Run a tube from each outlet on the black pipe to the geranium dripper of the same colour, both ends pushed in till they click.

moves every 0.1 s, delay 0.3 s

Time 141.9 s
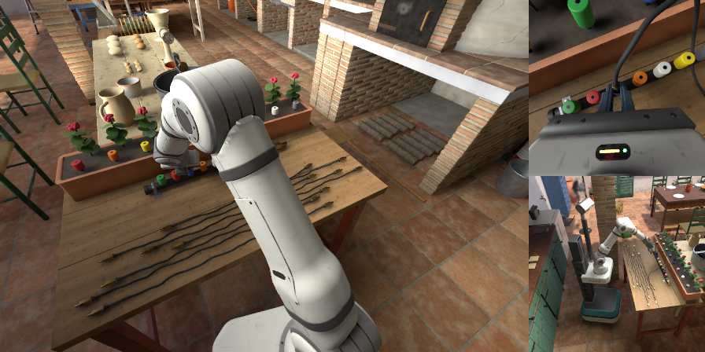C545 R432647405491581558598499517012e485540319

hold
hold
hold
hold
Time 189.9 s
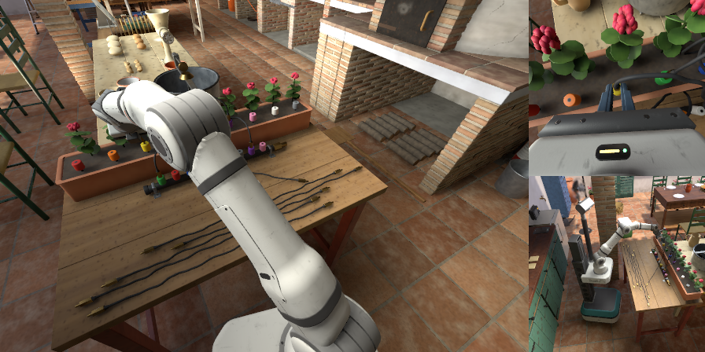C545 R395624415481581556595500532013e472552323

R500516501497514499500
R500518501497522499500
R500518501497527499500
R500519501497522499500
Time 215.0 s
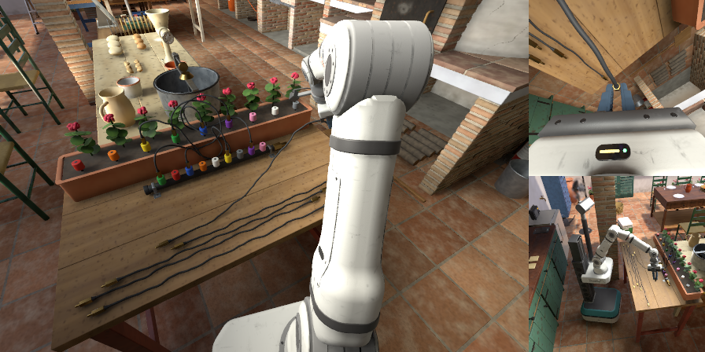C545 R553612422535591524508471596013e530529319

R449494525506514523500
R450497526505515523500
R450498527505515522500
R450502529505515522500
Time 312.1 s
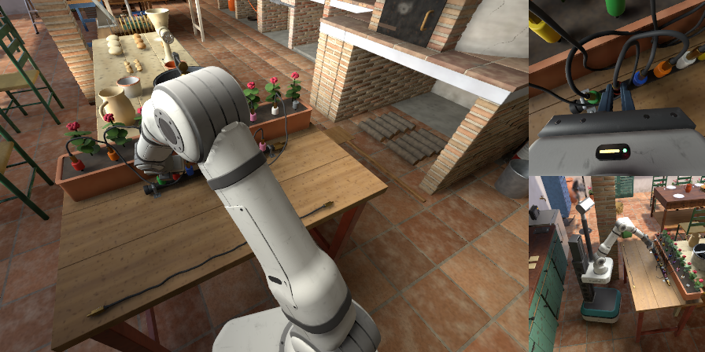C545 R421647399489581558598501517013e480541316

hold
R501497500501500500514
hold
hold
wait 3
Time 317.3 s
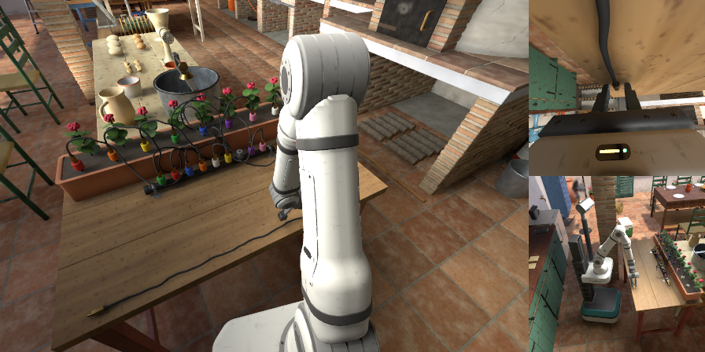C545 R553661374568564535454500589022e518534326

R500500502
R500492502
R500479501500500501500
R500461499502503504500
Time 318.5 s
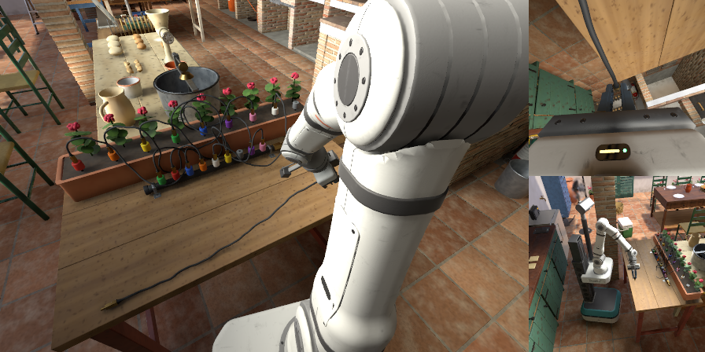C545 R553627375556577530480478595013e526519292

R492482551509516519500
R493487552509516519500
R493490553509516518500
R492492554510516518500
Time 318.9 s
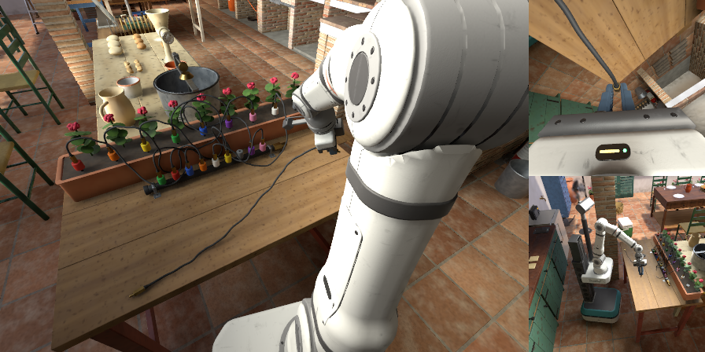C545 R551613391541586529511464593013e528519290

R491493554510517518500
R492494554510517518500
R492495554509516518500
R491495554510516518500
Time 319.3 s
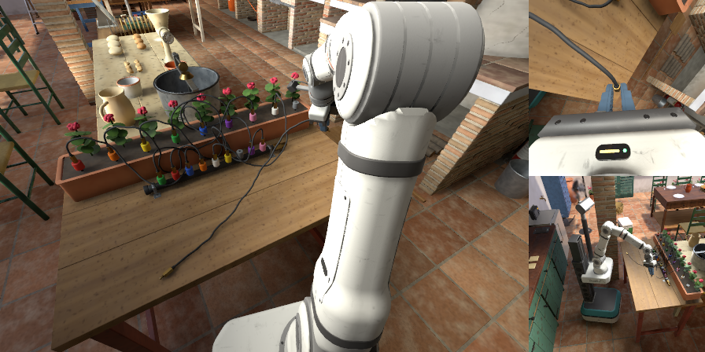C545 R547609413524591532542460581013e529523305

R491496554510516519500
R491497554510516519500
R492500554510516518500
R491503554509516518500
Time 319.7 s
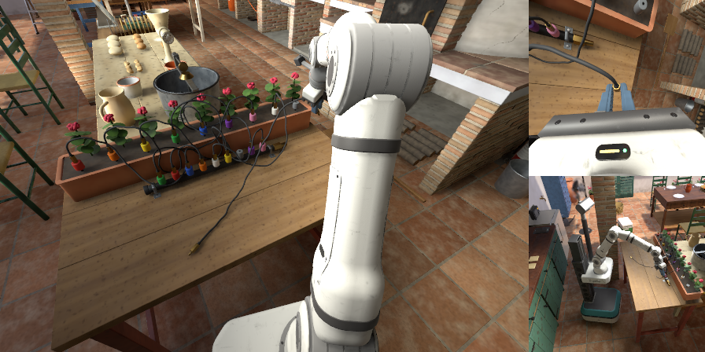C545 R543607436509591540570465562013e532530321

R490507555509517518500
R490512555510517518500
R490517554510516518500
R491523549508512514500
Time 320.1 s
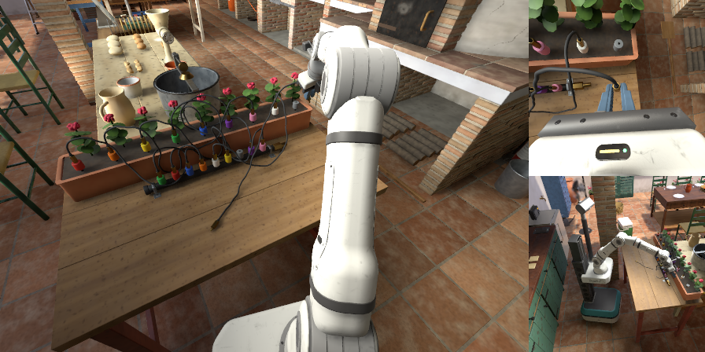C545 R539607460496586551590481539013e534541336

R492527543505507508500
R493523532502503503500
R495516520501501501500
R498508509
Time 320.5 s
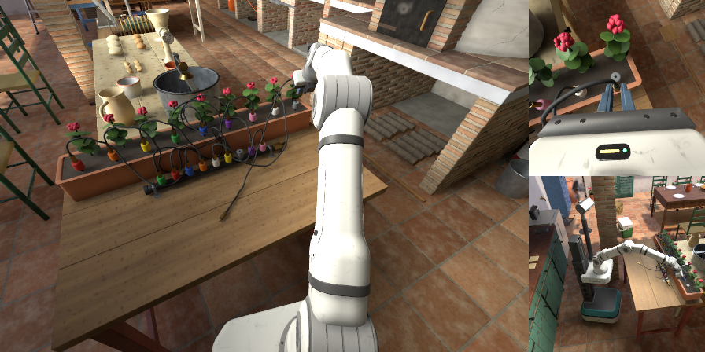C545 R536615481489578562598498519013e535556351

hold
hold
hold
hold
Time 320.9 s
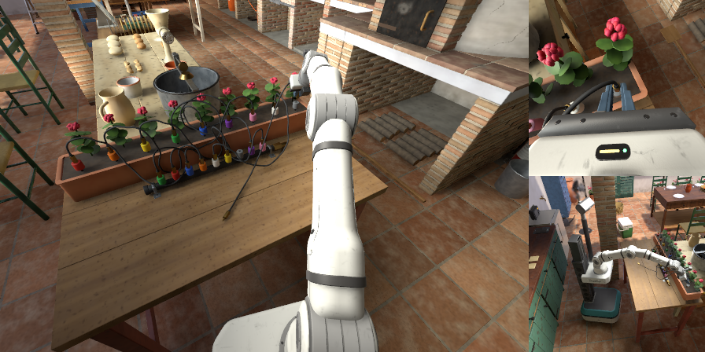C545 R534621489489577563598500517013e534569359

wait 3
R500503498501500501500
R499506496502500502500
R500506497
R500504501
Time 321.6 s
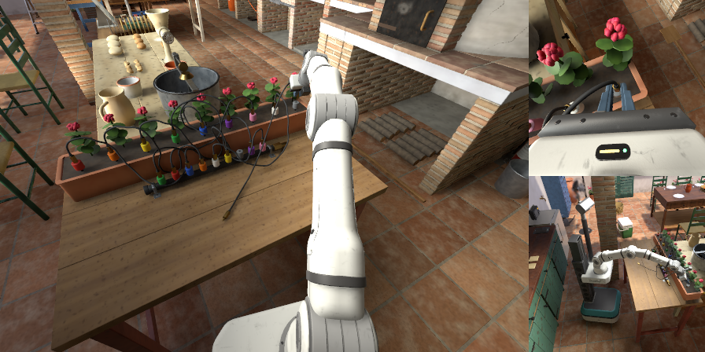C545 R534621489489577563598500517013e534569360

R499503504
R499502503
R499502502
R500502501
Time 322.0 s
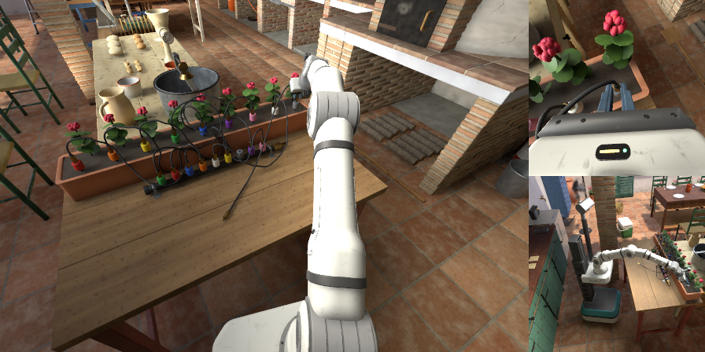C545 R534623489488575564598501517013e535567359

R500505500
R500507500
R500510500499500499500
R500514501497499499500
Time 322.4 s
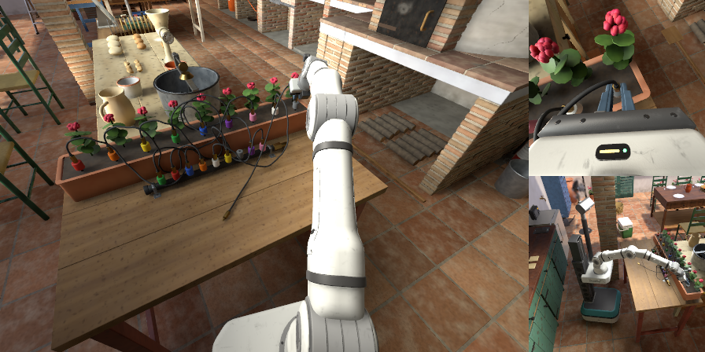C545 R533624490488575565598501517013e534569360

R500516501497493500500
R500517501497486500500
R500517501497478499500
R500518501497473498500
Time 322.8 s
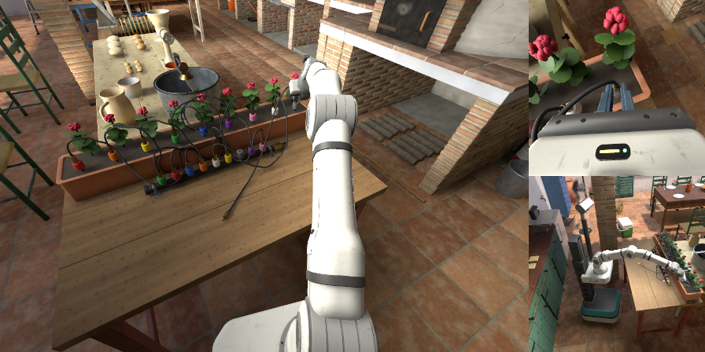C545 R533625490487575564598500519013e534570361

R500518501497478499500
R500519501497488499500
R500521501497504499500
R500523501497518499500
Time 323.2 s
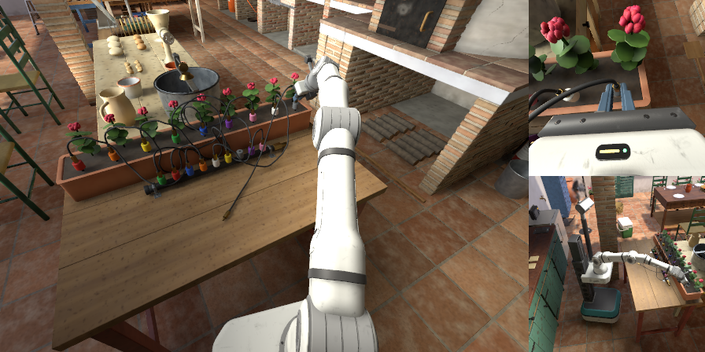C545 R533625490467575557587501549013e540579365

R500523500497525499500
R500523500496524499500
R500521500495517500500
R500519500496510500500
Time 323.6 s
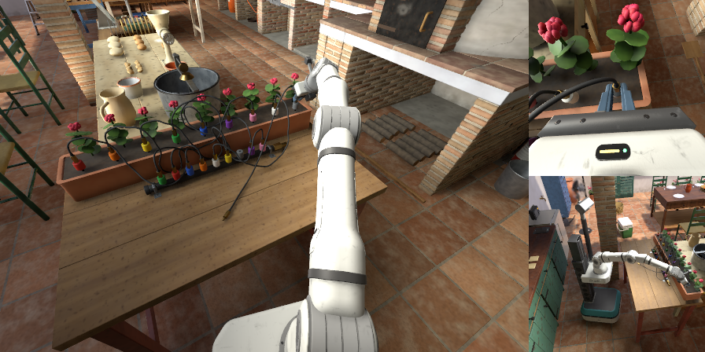C545 R534626491474574561592500539014e540578365

R500513500
R500507500498501500500
R501502499
R501499499499500500500
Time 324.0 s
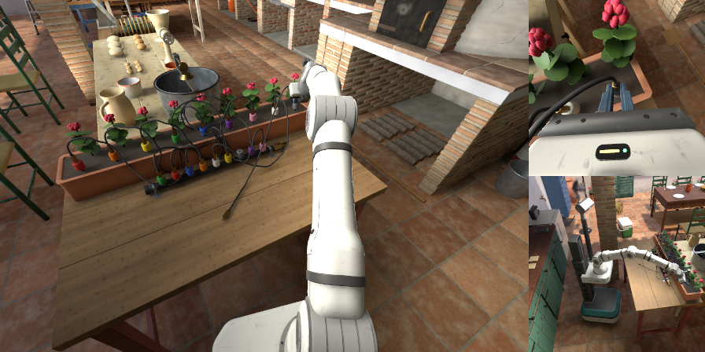C545 R533627490488575566598500517012e535570361

hold
hold
R501498499
hold
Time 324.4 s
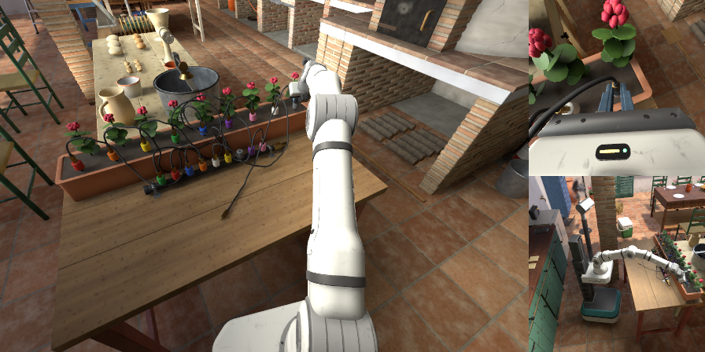C545 R534627489488575565598501517012e534569360

hold
hold
hold
R501499499500500500510
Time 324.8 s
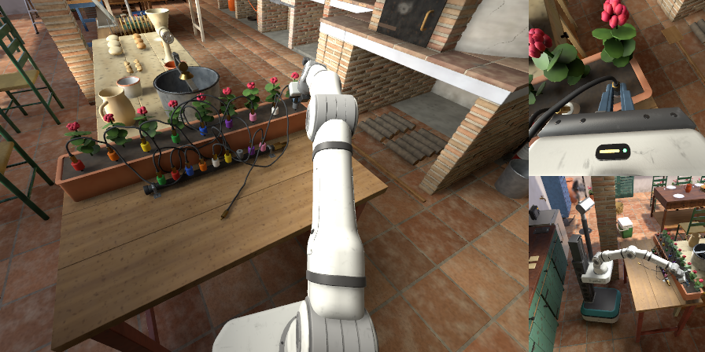C545 R534627489488575565598501517012e534569360

R501499499500500500506
hold
hold
R499499500
R499496500
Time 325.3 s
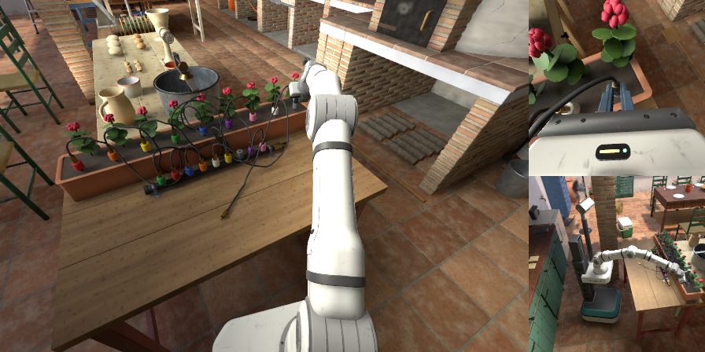C545 R534627489488575565598501518014e535570360

R500495500500500500482
hold
hold
hold
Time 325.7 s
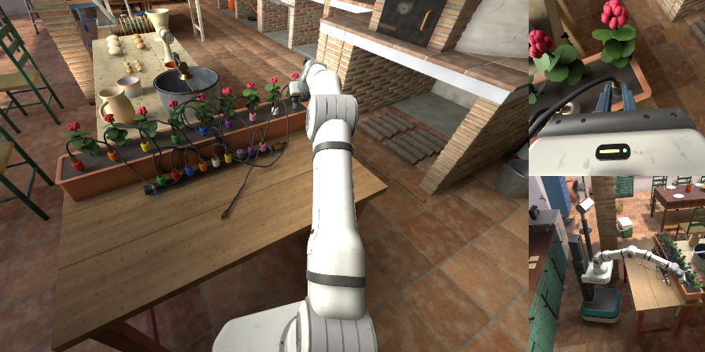C545 R534626489488575565598501517018e534569360

R500501500
R500504500499500500500
R500508500499499500500
R500512500498497500500
R500514501498491499500
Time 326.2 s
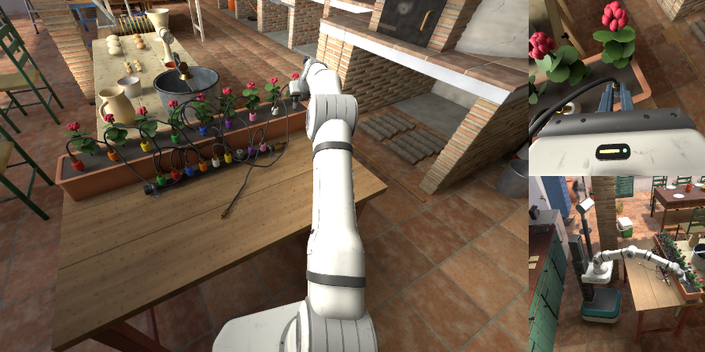C545 R534626489488575564598501517012e534569360

R500516501497482499500
R500517501497476499500
R500518501497474499500
R499518500497480498500
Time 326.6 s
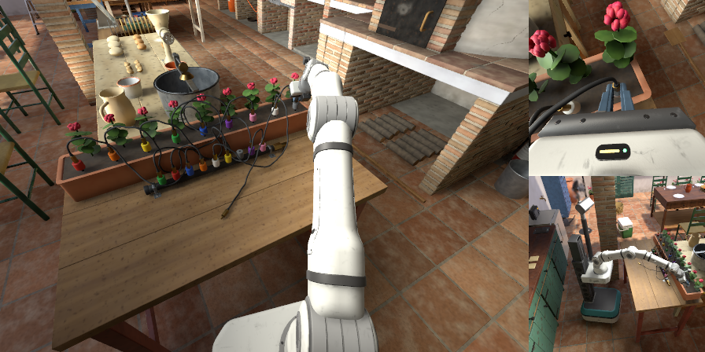C545 R534626490484575564597501523012e536571361

R499518500497490498500
R499519501497503498500
R499519501497515499500
R499519501497523499500
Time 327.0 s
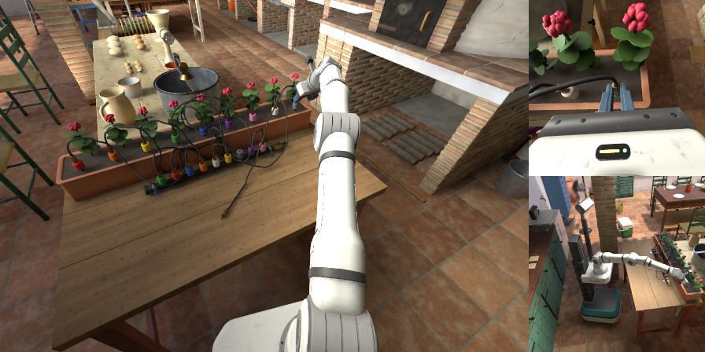C545 R534626490464575555584501554012e541584366

R500518501497525500500
R500518501496521500500
R500518501496513501500
R500515501497507501500
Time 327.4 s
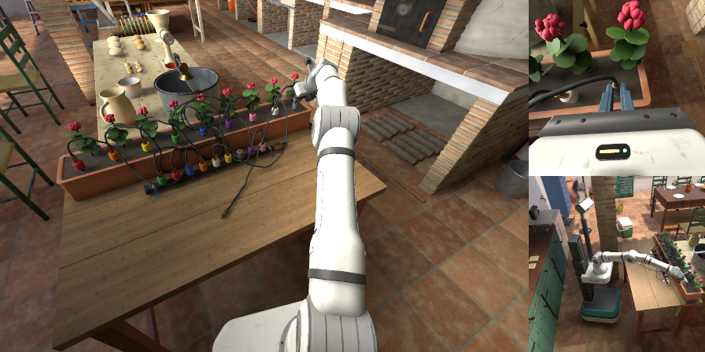C545 R534627491475575561592500538012e538576364

R500510500
R500505500498501500500
R500501499499501500500
R500499499
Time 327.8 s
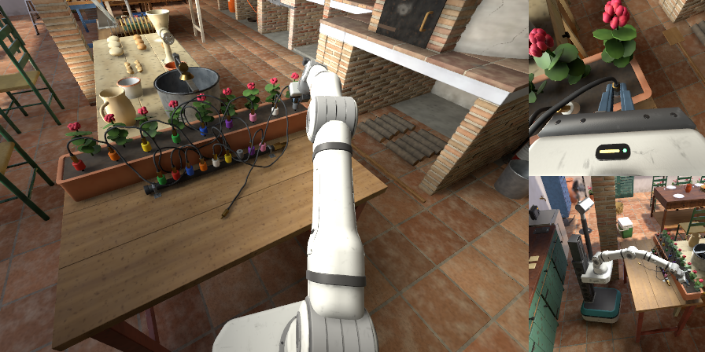C545 R534627490487575565598501518012e535570361

hold
R500499499500500500500
hold
hold
